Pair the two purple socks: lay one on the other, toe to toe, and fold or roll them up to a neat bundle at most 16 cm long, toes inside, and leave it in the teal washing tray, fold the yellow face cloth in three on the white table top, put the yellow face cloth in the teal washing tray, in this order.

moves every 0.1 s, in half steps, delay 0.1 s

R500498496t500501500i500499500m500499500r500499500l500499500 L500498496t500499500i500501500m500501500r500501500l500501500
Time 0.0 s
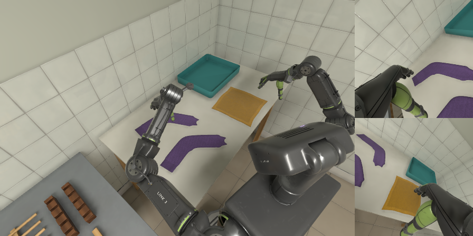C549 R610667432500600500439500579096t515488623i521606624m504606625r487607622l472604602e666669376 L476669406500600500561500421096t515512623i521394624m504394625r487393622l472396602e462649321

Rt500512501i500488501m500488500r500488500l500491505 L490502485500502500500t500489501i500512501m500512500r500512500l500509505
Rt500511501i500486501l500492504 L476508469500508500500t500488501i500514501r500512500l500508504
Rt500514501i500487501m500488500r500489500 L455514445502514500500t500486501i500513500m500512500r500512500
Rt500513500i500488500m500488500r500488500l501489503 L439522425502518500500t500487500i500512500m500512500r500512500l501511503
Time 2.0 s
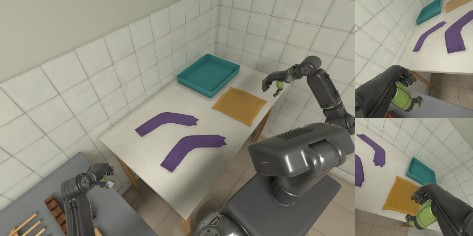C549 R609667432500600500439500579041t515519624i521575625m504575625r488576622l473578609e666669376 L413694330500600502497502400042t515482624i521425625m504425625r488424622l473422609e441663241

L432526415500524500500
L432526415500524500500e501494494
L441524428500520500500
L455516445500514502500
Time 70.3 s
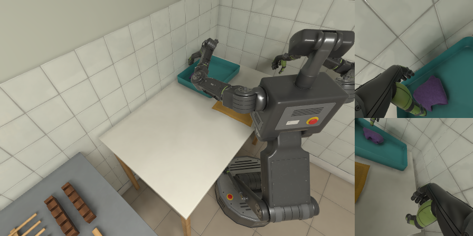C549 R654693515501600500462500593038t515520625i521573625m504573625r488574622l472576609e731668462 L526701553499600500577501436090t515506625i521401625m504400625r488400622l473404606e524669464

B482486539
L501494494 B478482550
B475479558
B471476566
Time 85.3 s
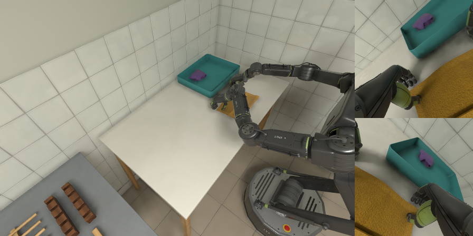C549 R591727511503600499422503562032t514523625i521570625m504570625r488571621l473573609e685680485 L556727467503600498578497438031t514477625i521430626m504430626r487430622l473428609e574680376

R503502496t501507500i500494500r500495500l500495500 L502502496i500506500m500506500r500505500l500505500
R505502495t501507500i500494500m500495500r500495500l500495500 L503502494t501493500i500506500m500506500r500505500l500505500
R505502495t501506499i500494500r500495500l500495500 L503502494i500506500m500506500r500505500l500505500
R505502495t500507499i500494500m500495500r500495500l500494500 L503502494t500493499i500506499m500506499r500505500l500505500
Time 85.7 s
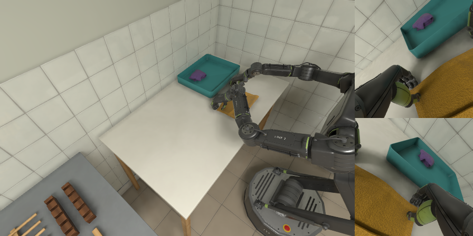C549 R592726510503600498422503562021t515528625i521563626m504565625r488565621l472567609e685680485 L557727467503600498578497438019t515471625i521437626m504437626r487436622l473434609e574680375

R505504495t500506499i500494499m500495500r500495500l500494500 L503502494t500493499i500507499m500506499r500505500l500505500
R505502493i500494500m500495500r500495500l500494500 L505502493t500493500i500506500m500506500r500505500l500505500
R507502493t500504500i500494500m500495500r500495500l500494500 L505502493t500495500r500505500l500505500
Rt501504500i500495500m500495500r500495500l500494500 L503502494t501494500i500505500m500505500r500506500l500505500
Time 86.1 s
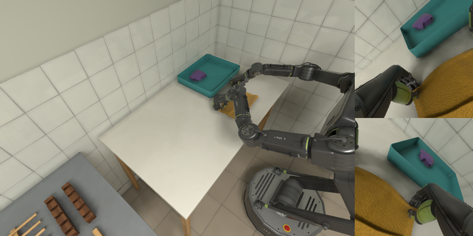C549 R592727510503600498422503562007t514534624i521555626m504558625r488557622l472559610e687680485 L558727467503600498578497438004t514464625i521445626m504446626r487443622l472441609e574680375

R505502495t501504500i500494499m500495500r500495500l500494500 L503504492t501493500i500507499m500506500r500506500l500505500
R507502495t501505500i500493499m500494500r500495500l500494500 L505504491t501493499i500508498m500507499r500506500l500505500
R507502493m500494499r500495500l501495500 L505504491t501490497m501504498r500506500l500506500
Rt500501500i500497499m500493499r500495500 Lt502481493i498512496m501507496
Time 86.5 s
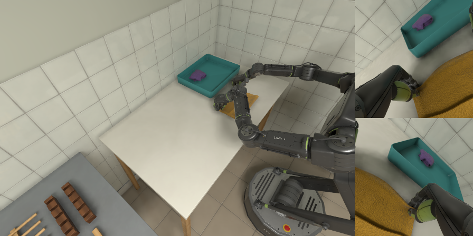C549 R593726509503600499422503562003t515535625i521552626m504554627r487551622l472551610e688680485 L559727466502600499578497438001t515463626i522446627m503448627r487450622l472447609e573681374

Rt501508498i499494498m500496498 Lt503473489i498516494m501509495
R504504498t502517495i499490496m500495497 Lt503472489i498517493
Rt503525491i499486495m501493496
Rt503526490i498485494m501492496
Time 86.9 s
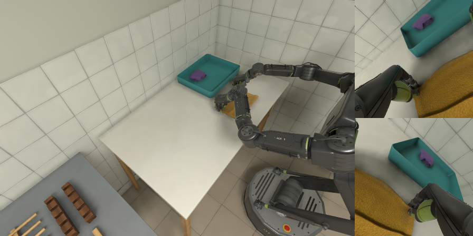C549 R593726509503600499422503562002t515535625i521551626m504552627r487547622l473549610e688680485 L559727466502600499578497438000t515462626i523447627m503449627r487453622l472451609e573681374

R504502498500500500500t502527490 L501500494
R507484493502500504500 L505484489502500504500
R515464490505502505500 L510466487505500507500
R517450488507500507500i503484494 L514452484505500507500
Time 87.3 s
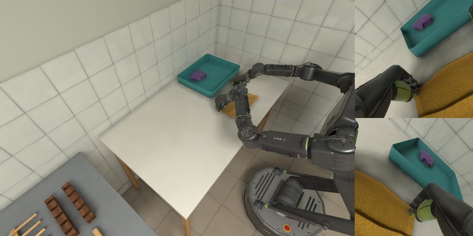C549 R594726508502600499422502562001t513536625i517552626m504552626r487547622l473549610e689680486 L559726465502600499578498438000t515462625i523446627m503448627r487453622l472451609e573681373

R515452488507500507500 L514452486505500507500
R509470491505500505500 L507470491e491488495
L502490496502500502500e494490499
Le498498500
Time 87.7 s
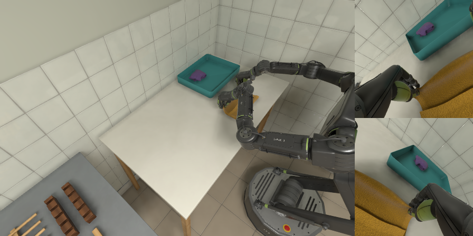C549 R597717506496600503422495562001t514536625i520552626m504552626r487547622l473549610e694678487 L562718463496600502578504438000t515462625i523446627m503448627r487453622l472451609e570678371

Re498492502
hold
L502496496
hold
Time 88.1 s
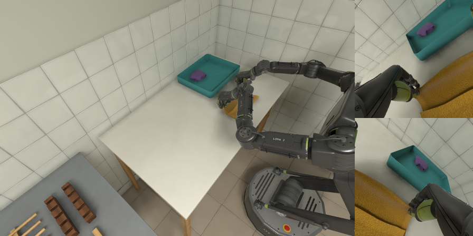C549 R597717507497600503422495562001t514536625i520552626m504552626r487547622l473549610e694677488 L562718463496600503578505438000t515462625i523446627m503448627r487453622l472451609e570678370

hold
hold
R514484486507500507500 L514484486507500507500
R533470472514500516500 L533472472514500516500
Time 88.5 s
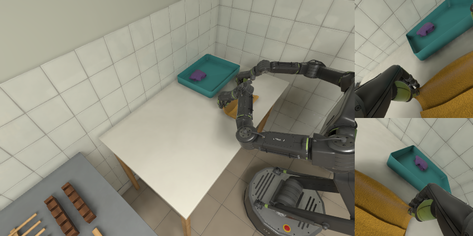C549 R597716506495600505422493562001t514536625i520552626m504552626r487547622l473549610e696678488 L563717463495600505578507438000t515462625i523446627m503448627r487453622l472451609e569679369

R548468460519500522500 L548468460519500522500
R555474455519500526500 L555474453519500526500
R559490453521500528500 L557492451519500528500
R559506453521500528500 L557508453521500528500e503530475
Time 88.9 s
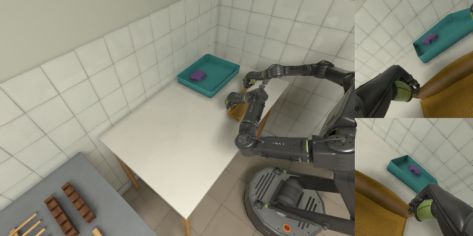C549 R607711499479596517425473560001t514537625i520552626m504552627r487547622l473549610e709679488 L572712455479596517575527440000t515461625i523446627m503448627r487453622l472451609e568682364

R555524453521500526500t503525490 L553524453521500526500e507534477
R551536456519500522500 L549532458519500524500e514538482
R538538467514500516500 L536534467514500516500e516532486
R524534479509500511500 L526532479507500509500e513524490
